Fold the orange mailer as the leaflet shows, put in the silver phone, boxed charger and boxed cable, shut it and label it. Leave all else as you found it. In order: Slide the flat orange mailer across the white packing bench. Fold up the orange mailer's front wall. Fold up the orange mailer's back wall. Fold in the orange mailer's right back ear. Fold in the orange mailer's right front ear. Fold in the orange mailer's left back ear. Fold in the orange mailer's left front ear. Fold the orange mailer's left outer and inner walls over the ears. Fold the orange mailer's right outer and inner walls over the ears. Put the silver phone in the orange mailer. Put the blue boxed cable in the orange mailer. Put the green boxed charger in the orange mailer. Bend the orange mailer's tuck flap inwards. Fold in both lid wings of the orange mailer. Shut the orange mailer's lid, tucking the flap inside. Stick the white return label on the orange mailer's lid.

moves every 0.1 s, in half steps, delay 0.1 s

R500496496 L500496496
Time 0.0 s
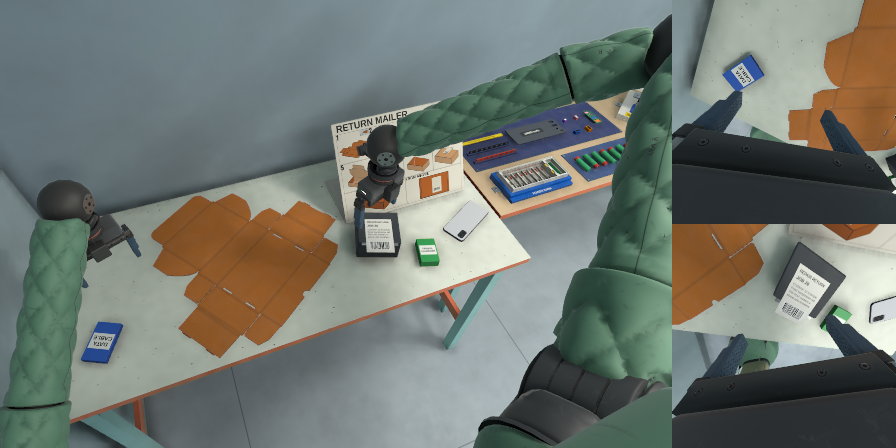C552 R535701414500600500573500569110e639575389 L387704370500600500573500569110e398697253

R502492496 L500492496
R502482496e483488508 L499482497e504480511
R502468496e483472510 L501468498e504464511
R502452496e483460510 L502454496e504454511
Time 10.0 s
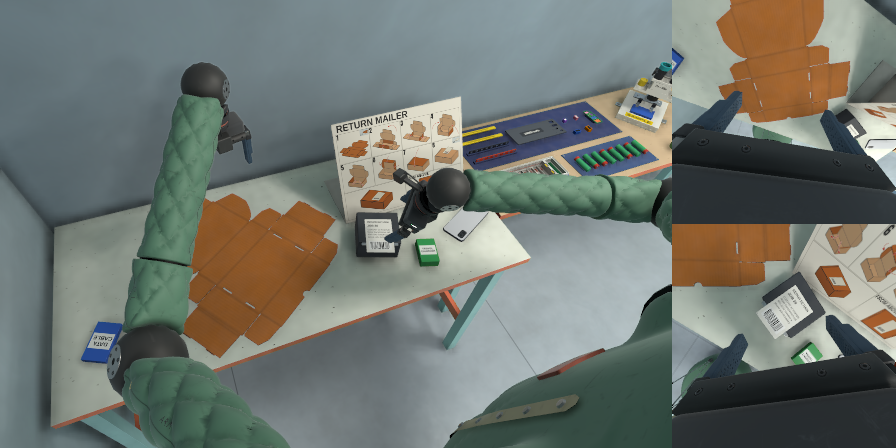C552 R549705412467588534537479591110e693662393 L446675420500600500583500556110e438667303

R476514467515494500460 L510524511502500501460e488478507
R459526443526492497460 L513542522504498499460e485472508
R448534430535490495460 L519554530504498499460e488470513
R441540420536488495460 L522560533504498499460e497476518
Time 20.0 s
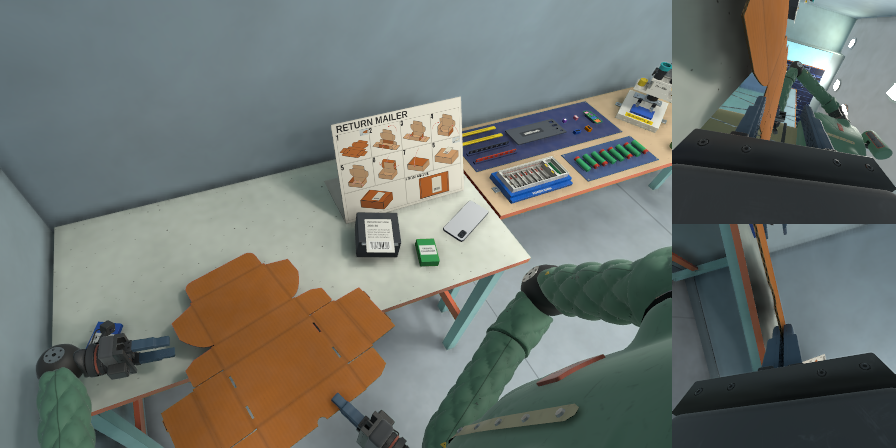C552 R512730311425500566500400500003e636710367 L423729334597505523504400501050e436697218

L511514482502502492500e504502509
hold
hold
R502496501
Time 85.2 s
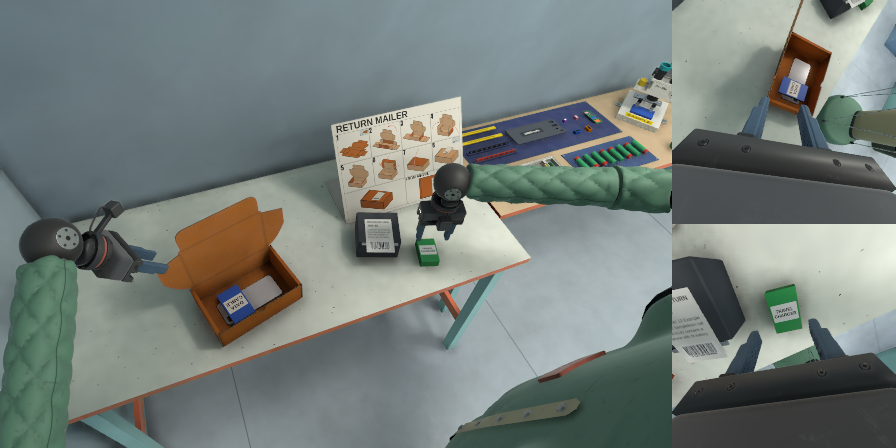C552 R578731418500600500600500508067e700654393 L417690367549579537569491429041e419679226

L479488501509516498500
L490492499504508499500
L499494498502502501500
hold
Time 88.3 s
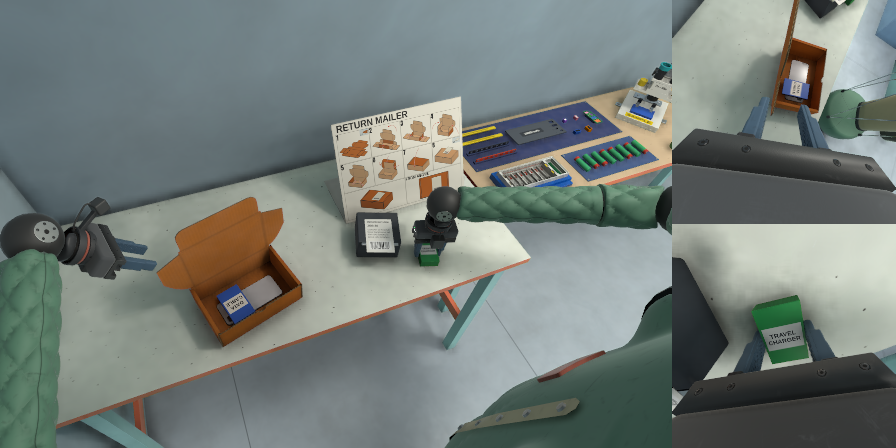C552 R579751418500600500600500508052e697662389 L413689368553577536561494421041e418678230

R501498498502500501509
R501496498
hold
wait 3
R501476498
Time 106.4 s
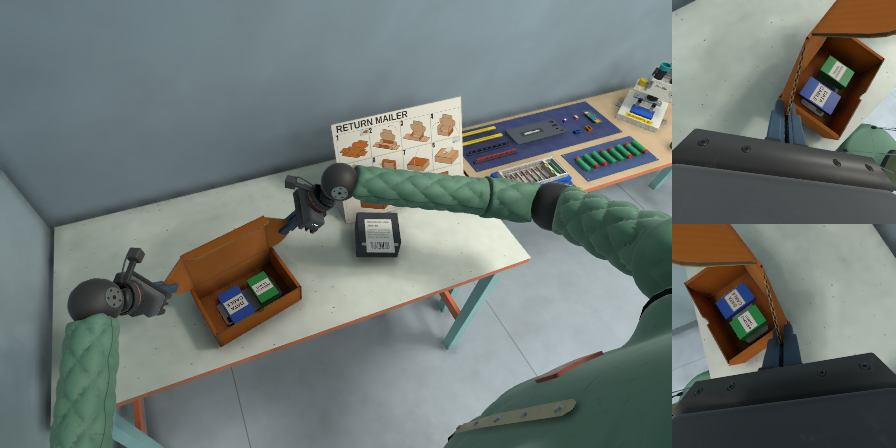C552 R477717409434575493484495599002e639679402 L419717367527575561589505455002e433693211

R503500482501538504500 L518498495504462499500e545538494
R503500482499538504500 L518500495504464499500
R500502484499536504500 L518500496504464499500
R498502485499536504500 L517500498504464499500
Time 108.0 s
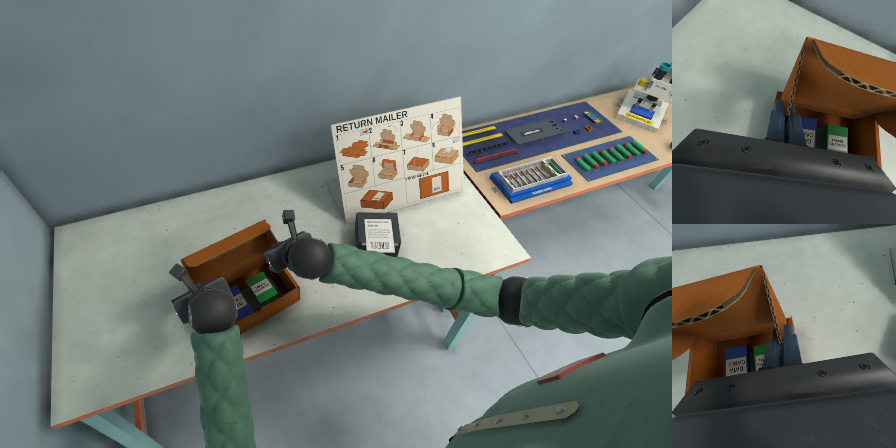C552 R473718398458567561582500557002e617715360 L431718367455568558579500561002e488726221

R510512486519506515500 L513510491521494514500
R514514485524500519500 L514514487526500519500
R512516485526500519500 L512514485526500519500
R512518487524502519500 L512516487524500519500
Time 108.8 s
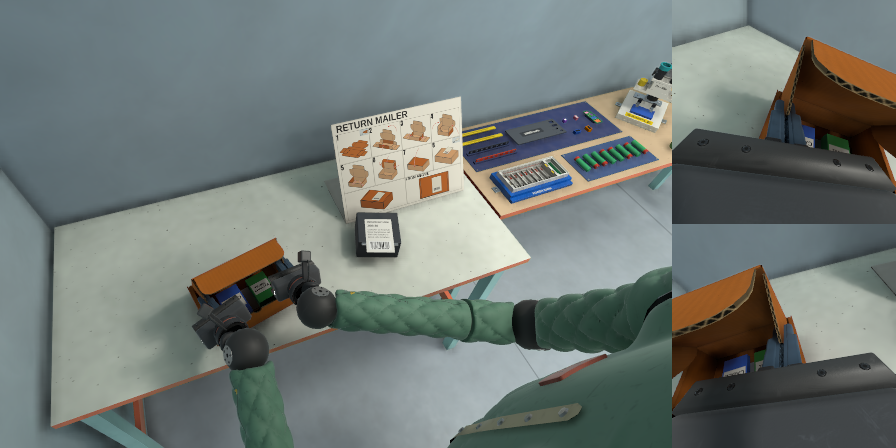C552 R475724393451533581586506550002e627720349 L435724363438533571574494567002e514729209

R511520490523500516500 L509516490522500518500
R508514494514500510500 L506510493513500512500
R505504497
R501500498499502502500
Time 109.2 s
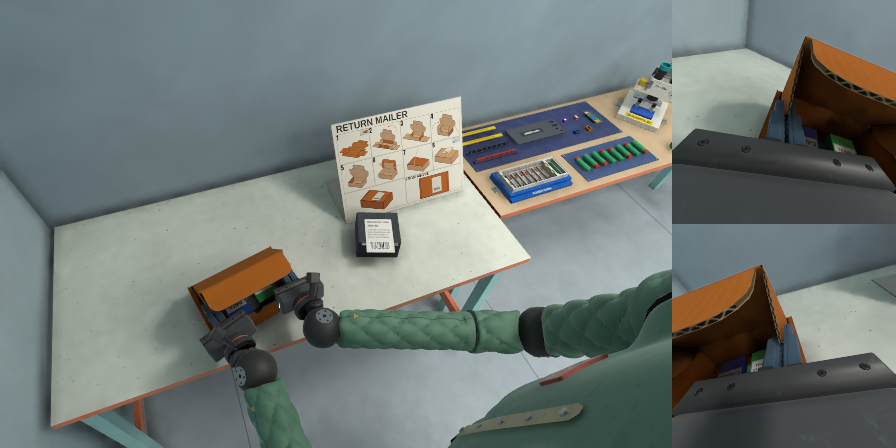C552 R476728391448515584585508552002e631721346 L436728361435514575575492566002e532730210

R501500498
hold
R502500499500500500514
hold
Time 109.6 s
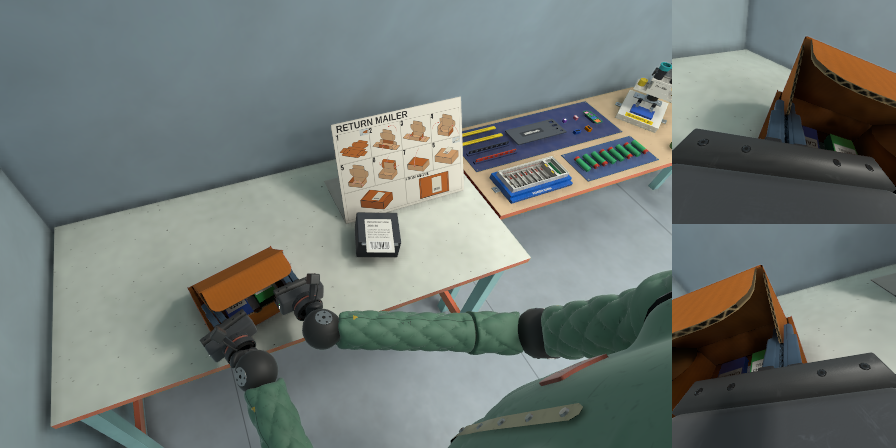C552 R476728391449514585586508551002e630721345 L436728362436514575575492566002e532730210

hold
hold
R505496495
R522492471
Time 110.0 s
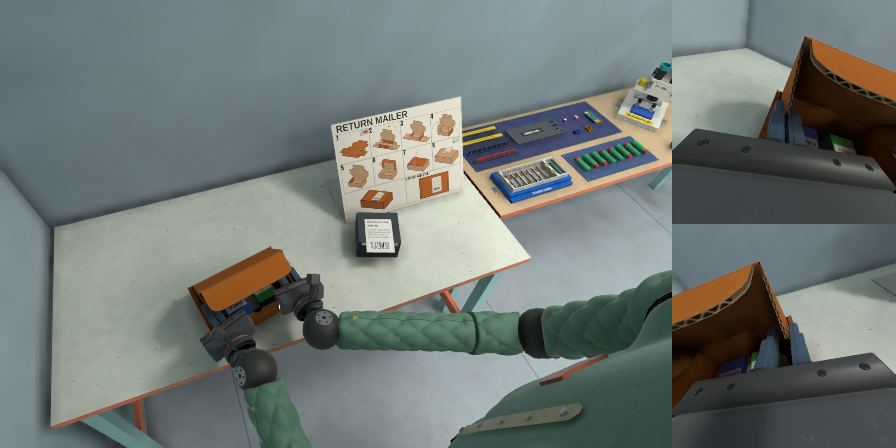C552 R477728391449514585586508551017e631721345 L436728362436515575575492566002e531730210

R540486444501498498500
R543480441501490488500e546496500
R536476452502482478500e546484529
R529474460502478469500e540478542 L502498501
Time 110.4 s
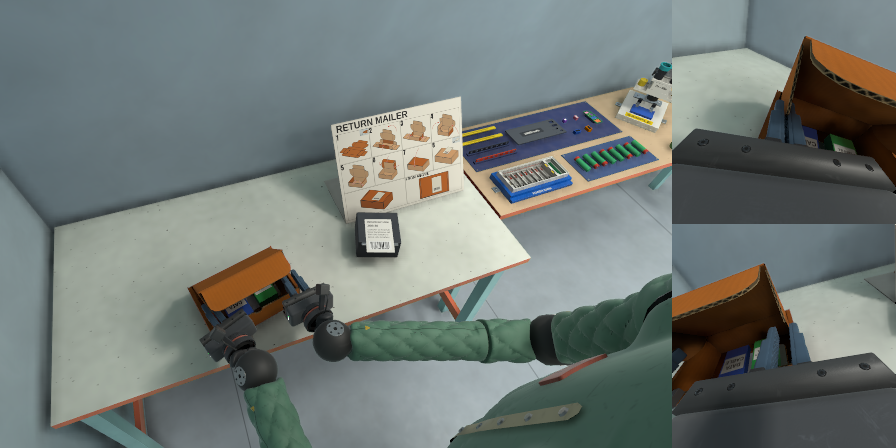C552 R484725381445517582583503555016e641721345 L436728361436515575575492566002e531729210

R526474466501478467500e533476546
R520474470500478469500e523474552
R516472471500476469524
R509472475503476468500
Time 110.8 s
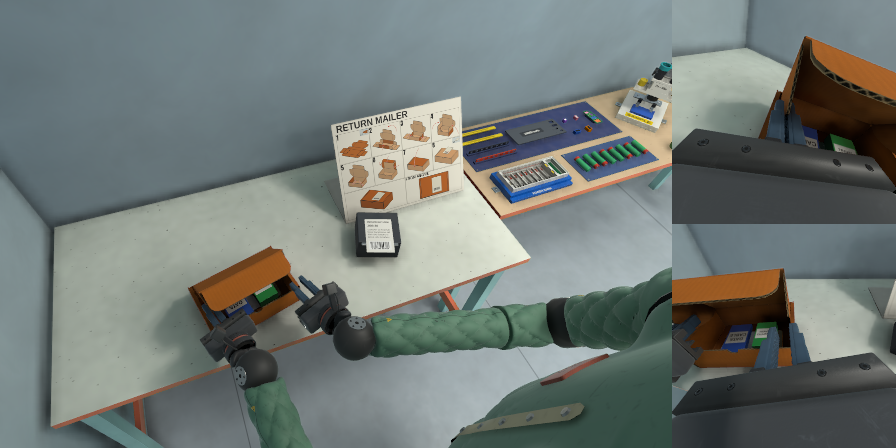C552 R489721374439529574573486566016e646717352 L436728362436515575575492566002e531729210

R504470478503476468500
R496468482501476467500
R490466485500478469500
R482466489500478469500e457464567
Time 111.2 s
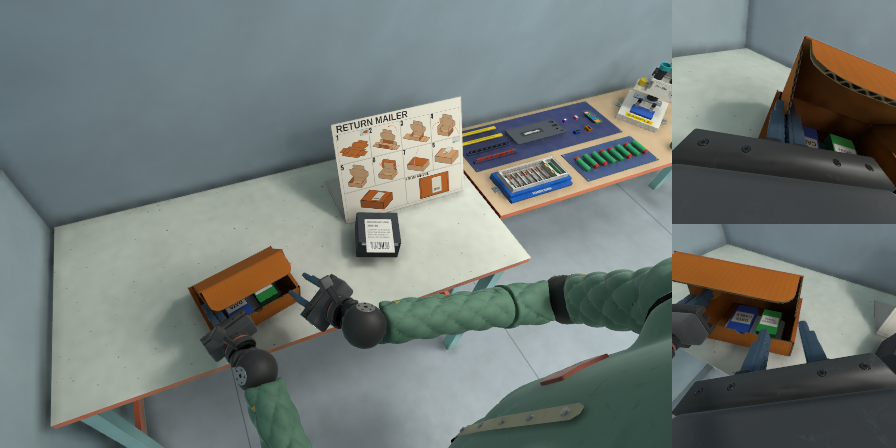C552 R490715370435543563555470578040e645711364 L436728362435515575575492566002e531730210

R478466490501476467500
R477464492501476467500
R478464490501476467500
R475468491501478467500
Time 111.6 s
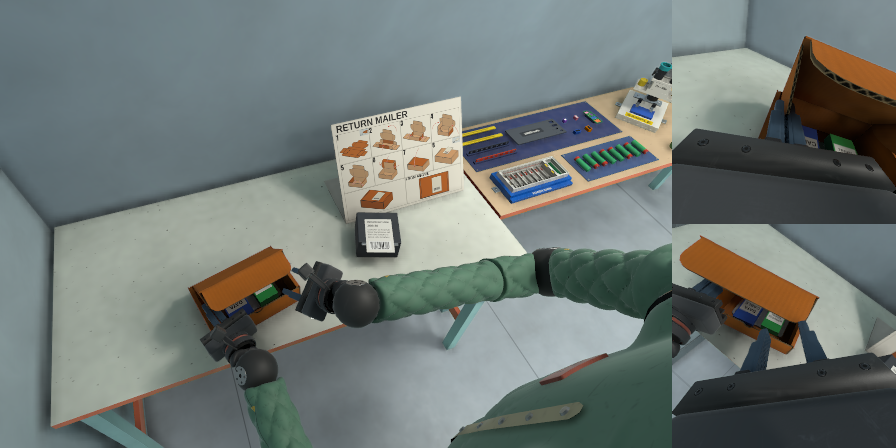C552 R485708368438558552533459585040e636703377 L436728362436515575575492566002e531730210

R472470495501478467500
R471478500500476469500
R469484506500476469500
R469492508500478469500
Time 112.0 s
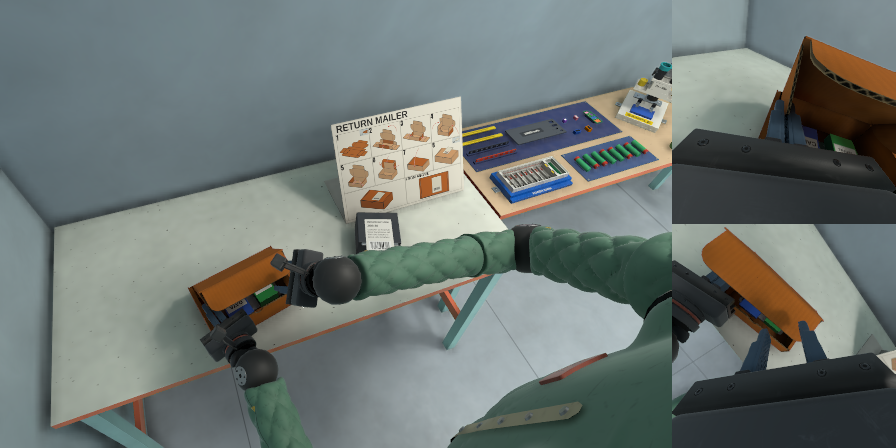C552 R479703368445572542507453588040e622695388 L436728362436515575575492566002e531730210

R466496512503478468500
R465498513503476468500
R463498515501476467500
R462500517500478469500
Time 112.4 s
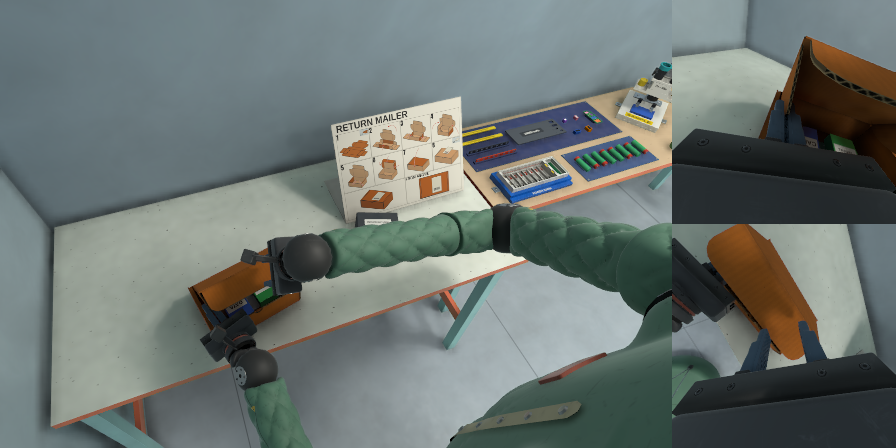C552 R472703370457583535480454586040e609687395 L436728362436515575575492566002e531730209

R460502516500478469500
R463506515500478469500
R467508514501478471500
R481512507501486480500
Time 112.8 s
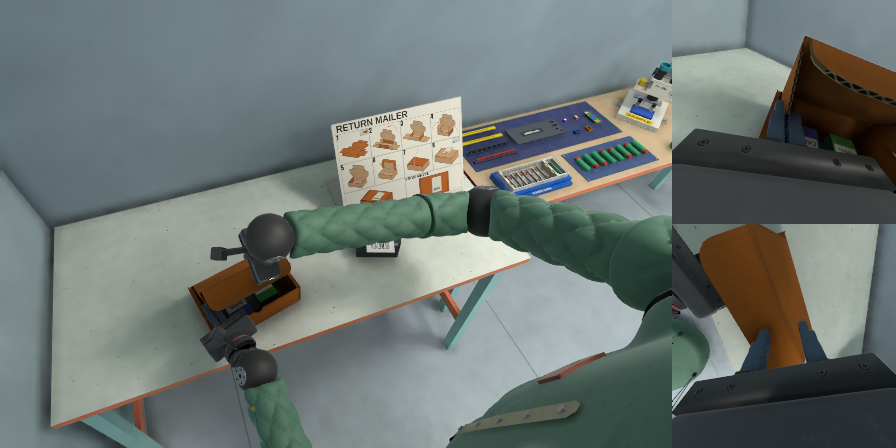C552 R463704374473592529455461581040e594678399 L436728362436515575575492566002e531729209

R495514503501494490500 L502496499501498502514
R502510499
hold
R502500499500500500500
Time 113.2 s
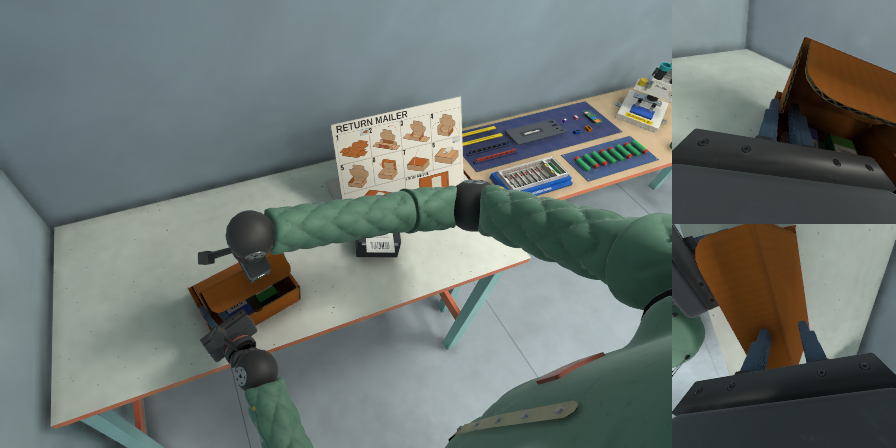C552 R460707375480594528446466577040e589675399 L436728362435514575575492566016e533730210

L503496497
L513494481
R502500499 L529492462
R506508493 L538490452e522492456
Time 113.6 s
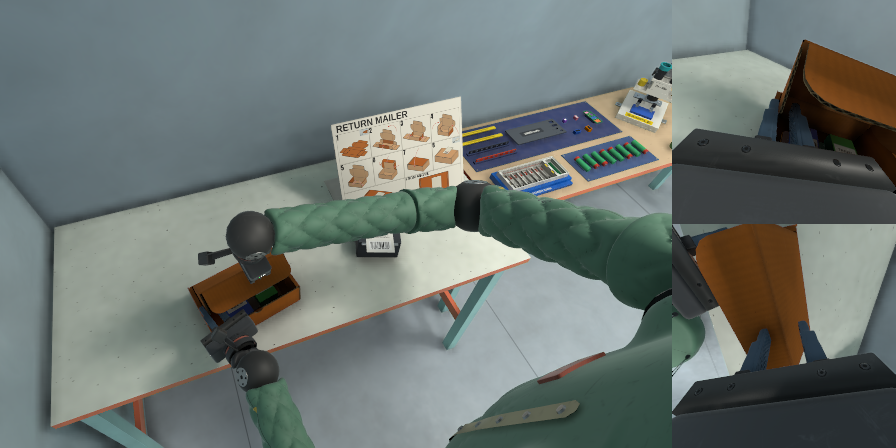C552 R460707375481594528446466577040e589675399 L437728360435514575574493566016e534729209

R509518490e504504499 L529486452501502498500e506492454
R509522488 L494486453492504490500e446492446
R509522488 L459486454482508481500e389490441
R508526488 L437486456477510477500e366488451
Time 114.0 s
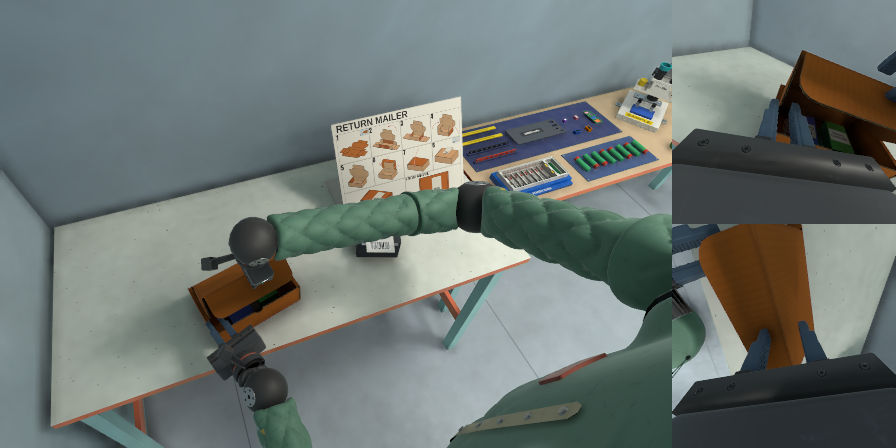C552 R462710373480594528446466577040e590676399 L441726350436518575575491566016e534727197

R508528488 L432484459476510475534e367484464
R507520489 L431480479476510473500e347478484
L430476506474512472500e328472510
L437478533474512472500e333472542
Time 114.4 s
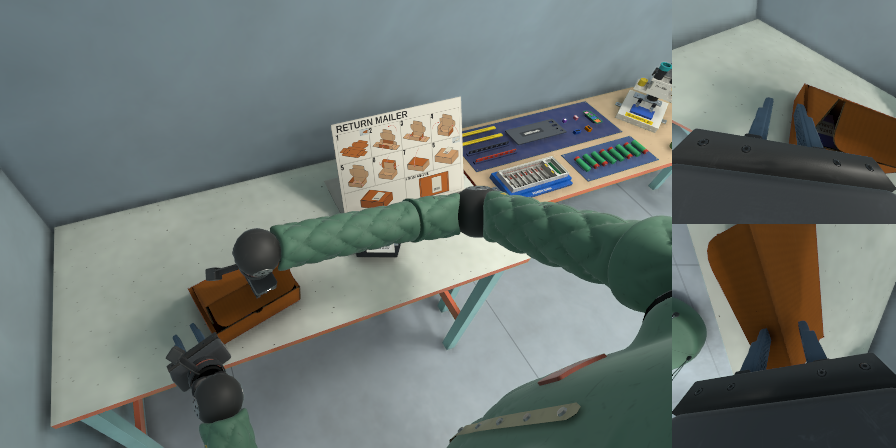C552 R463715371481594528446466577040e591678398 L427723342447542574578488562041e505723188

L443480549474512472500e347472567
L460488564474510472500e370476589
L482496576474510472500e397480607
L499504582474512472500e420484619
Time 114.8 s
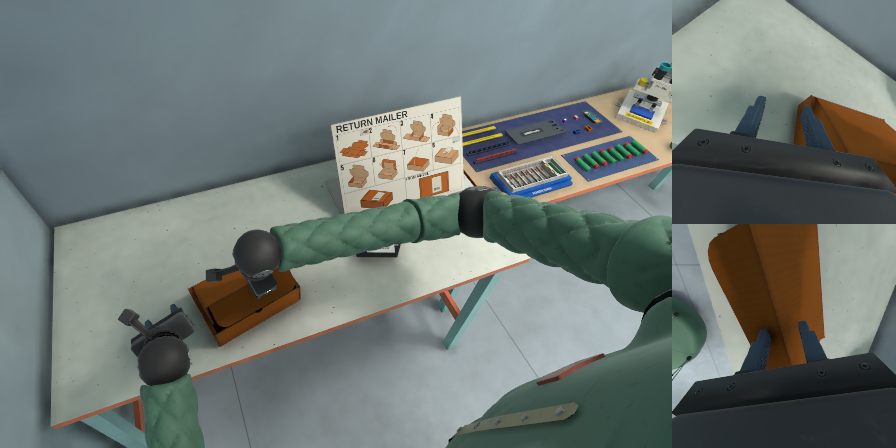C552 R463715371481594528446466577040e592678398 L414720352464564568580483558050e474718200

L502508583476512473500
L502510585476510473500
L504510584474510472500
L518512577474510472500
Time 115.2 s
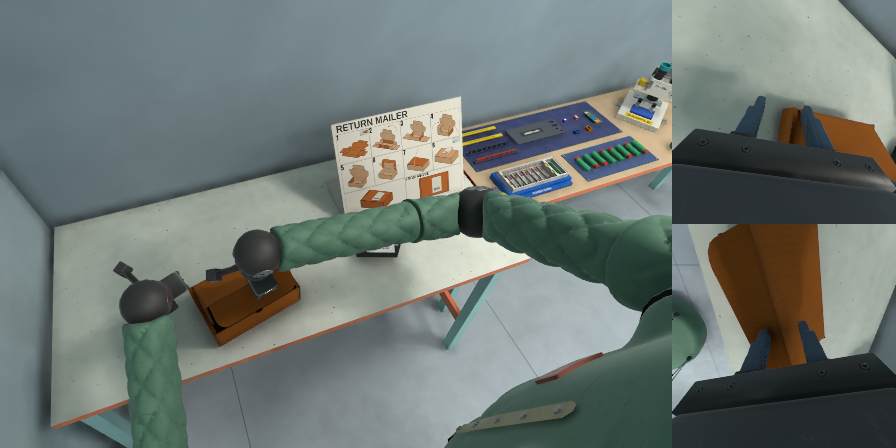C552 R463715371481594528446466577040e592678398 L414723371484581556580477555050e460714224

L535518570476512473500
L551526557476512473500
L561530552474510472500
L566532549476510473500
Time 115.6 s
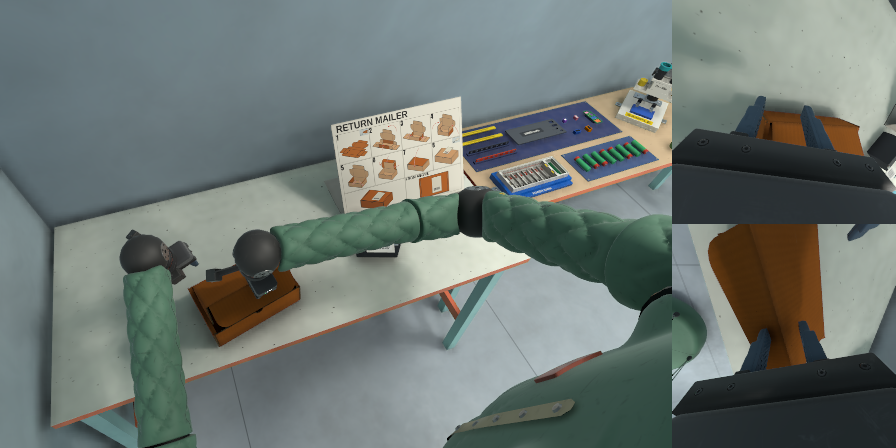C552 R463715371481594528446466577041e592678398 L420728386507591540579471553050e455710248

L568534549476510473500
L564534538478510475500
L564538525479510478500
L553536504485506486500
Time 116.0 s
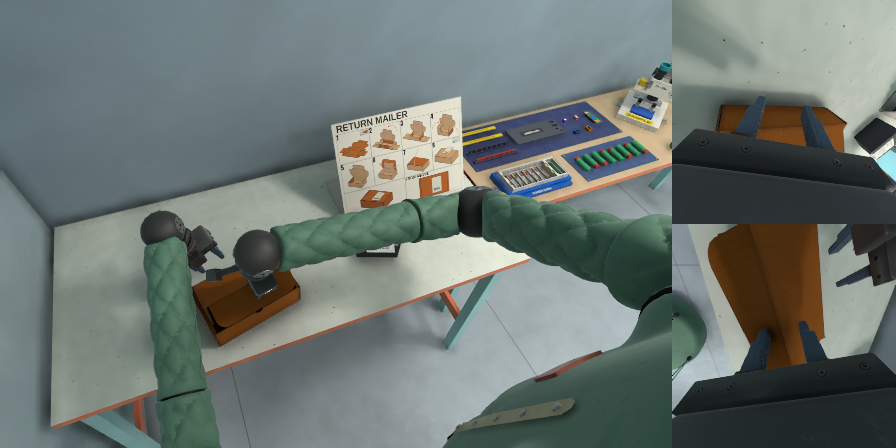C552 R463715371481594528446466577041e592679397 L433736396527593523577464553050e458707265

L536526483
L518516478
hold
hold
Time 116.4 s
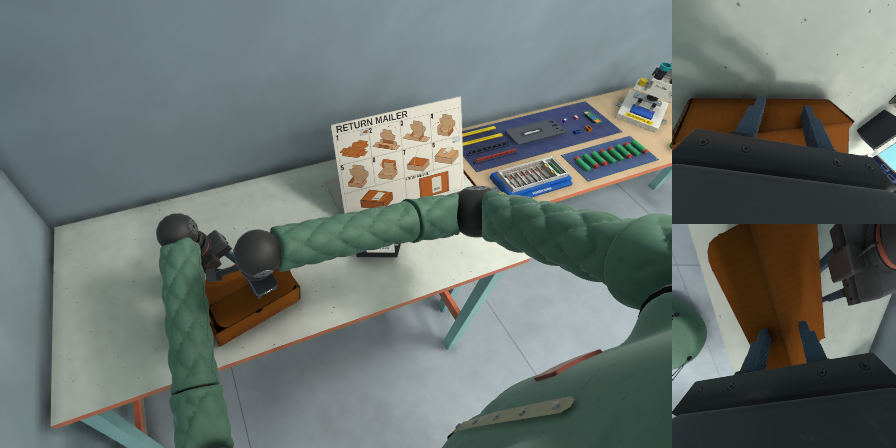C552 R463715371481594528446466577040e592679398 L441743394534593516576463554050e462709266

hold
R498512506
R495526509
R498534506
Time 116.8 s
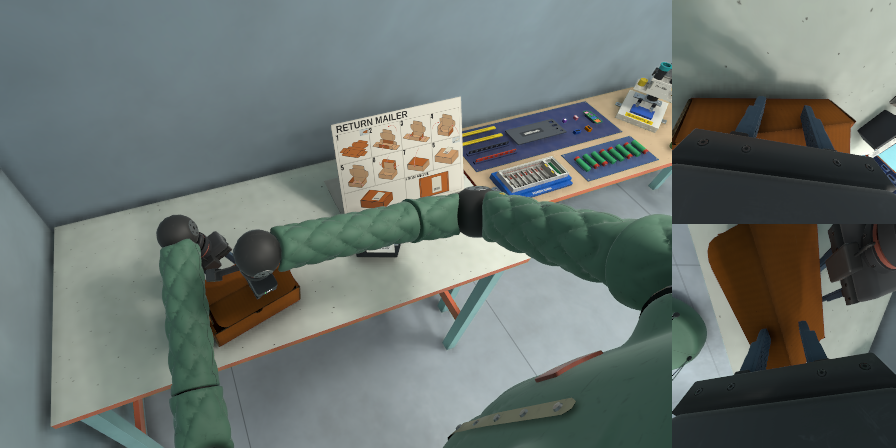C552 R463716371481594528446466577041e592679397 L441743394534593516576463554050e462709266

R502534501
R505536495
R508536494
R508536494
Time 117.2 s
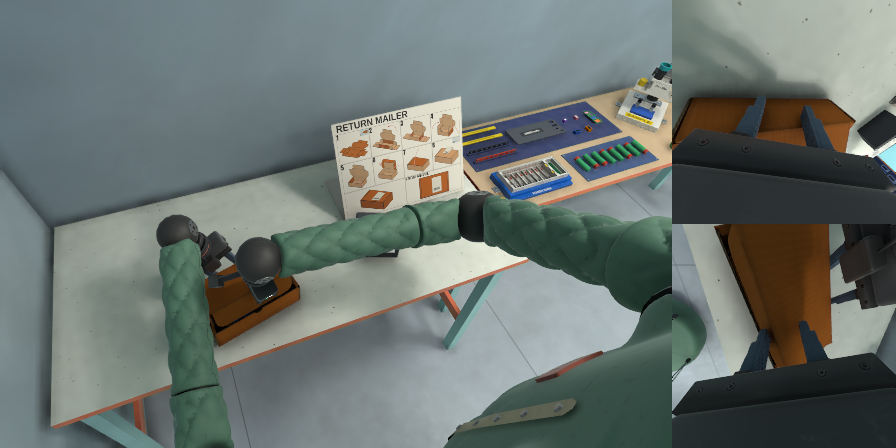C552 R463724371481594527446467577041e593682395 L441743395534593516576463554050e462709267

R508534494502500501525
R511522489497500497500
R515514481493500496500
R513514483489500493500
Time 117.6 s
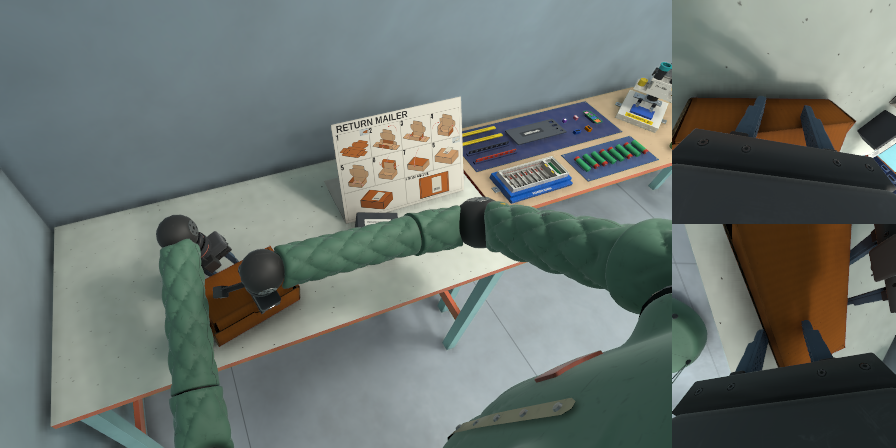C552 R465730368482595525446469578066e595685393 L441743395534593516576463554050e462709266

R509520490489500493500
R505526495489500493500
R503528497491500494500
R502524499
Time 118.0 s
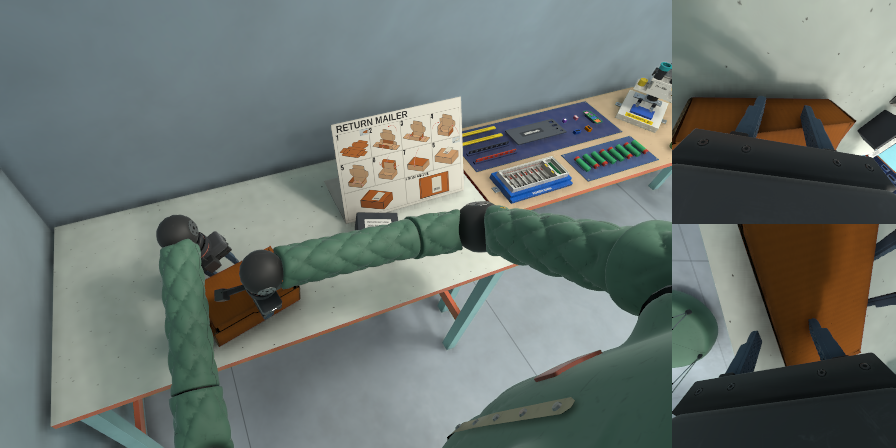C552 R466734367486597519444476580066e594686392 L441743394534593516576463554050e462709266

R502518501
hold
hold
hold
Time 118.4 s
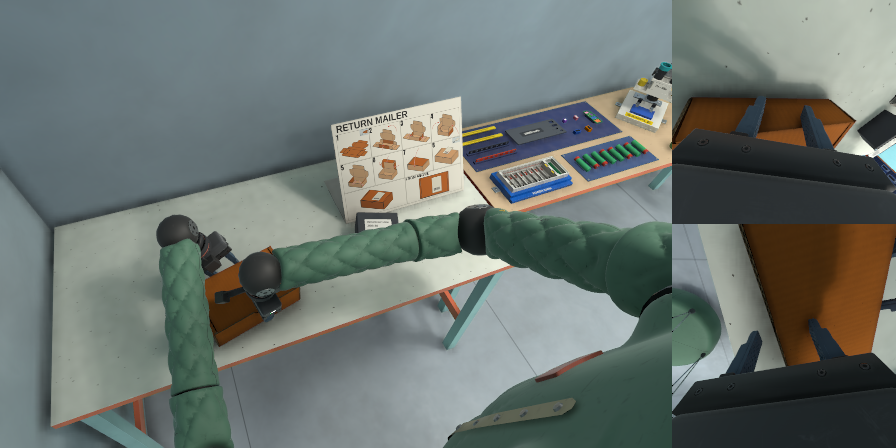C552 R466737367487598518444478580066e594687391 L441743394534593516576463554050e462709266

R516468500504502501466 L486470507
R531436502512506503500 L468444510499500502480
R549428509521512508500 L457434497495500511500
R570444519528514510500 L454442477490500520500
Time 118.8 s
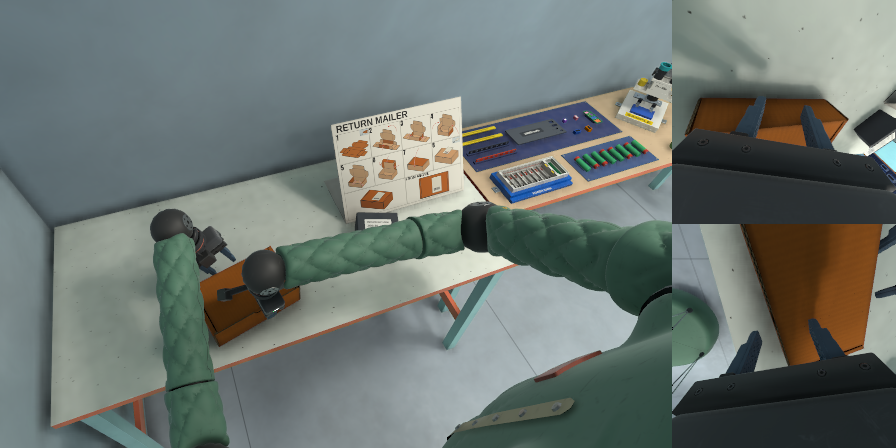C552 R469731367487597522446474580065e596685393 L438737396533593516576463554042e459707268

R582462526532516511500 L452448464487498525500
R583472531533516509500e558486524 L453452460486498527500
R584482533533516509500e561486521 L452454456486498527500
R584488535530516510500e564488517 L455460459487498525500
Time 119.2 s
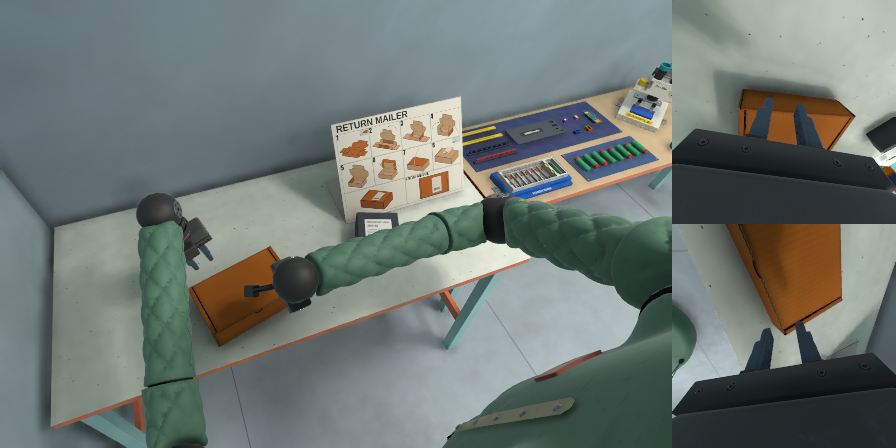C552 R485722372483588545458453577032e609683398 L427726389517598508580482557030e450702266

R584496533530516510500 L463468467490498522500
R584500535531516508500 L475474477494500515500
R584504535533516509500 L489484489496500507500
R586510536532516511500
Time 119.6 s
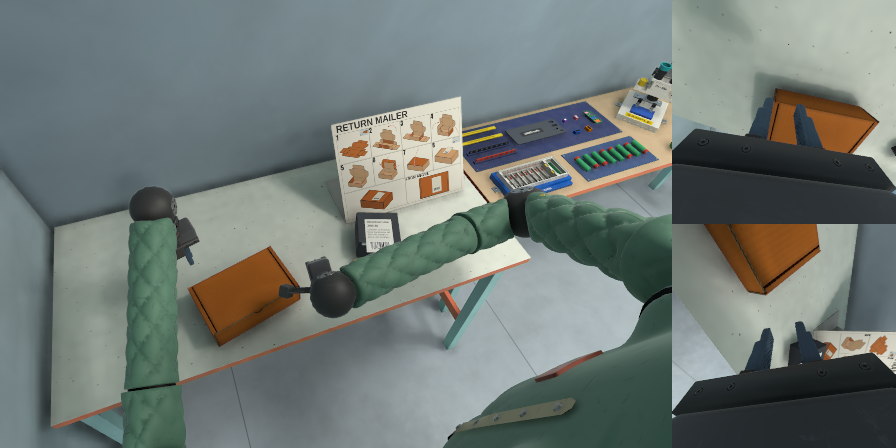C552 R502721380484574565471433568032e623681401 L419720382501600501581499558030e443698262

R585516537532516511500e562494502
R583518537532516511500e556494501
R579520536532516511500e551498495
R580524534530516510500e550500493
